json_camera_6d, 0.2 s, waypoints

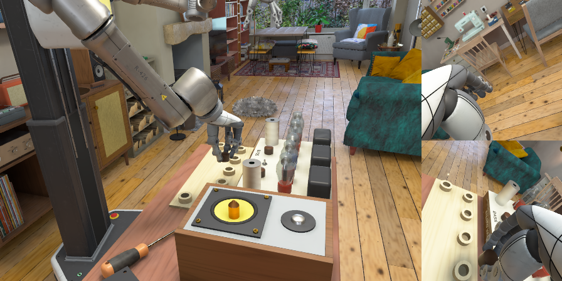R 37 37 849, 5 92 40, 69 -32 65, 19, tips 16 32 134, 26 66 135, 7 68 135, -11 46 61. L 192 -435 1193, 5 91 40, -99 1 10, 104, tips 9 10 133, 25 -112 135, 7 -113 135, -11 -113 131. Camera 488, -5 -91 -40
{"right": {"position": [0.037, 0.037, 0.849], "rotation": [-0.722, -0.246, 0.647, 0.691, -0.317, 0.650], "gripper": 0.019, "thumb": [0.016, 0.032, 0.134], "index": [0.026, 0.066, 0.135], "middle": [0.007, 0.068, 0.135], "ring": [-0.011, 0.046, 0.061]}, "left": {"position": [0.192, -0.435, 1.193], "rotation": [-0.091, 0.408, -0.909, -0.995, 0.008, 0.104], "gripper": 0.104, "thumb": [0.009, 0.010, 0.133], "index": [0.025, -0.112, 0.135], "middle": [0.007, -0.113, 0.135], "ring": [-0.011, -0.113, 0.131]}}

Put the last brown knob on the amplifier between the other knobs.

{"right": {"position": [0.068, 0.024, 0.856], "rotation": [-0.611, -0.289, 0.737, 0.790, -0.279, 0.545], "gripper": 0.004, "thumb": [0.017, 0.050, 0.128], "index": [0.024, 0.057, 0.132], "middle": [0.006, 0.058, 0.131], "ring": [-0.011, 0.046, 0.060]}, "left": {"position": [0.192, -0.436, 1.193], "rotation": [-0.092, 0.406, -0.909, -0.994, 0.009, 0.104], "gripper": 0.104, "thumb": [0.009, 0.010, 0.133], "index": [0.025, -0.112, 0.135], "middle": [0.007, -0.113, 0.135], "ring": [-0.011, -0.113, 0.131]}}
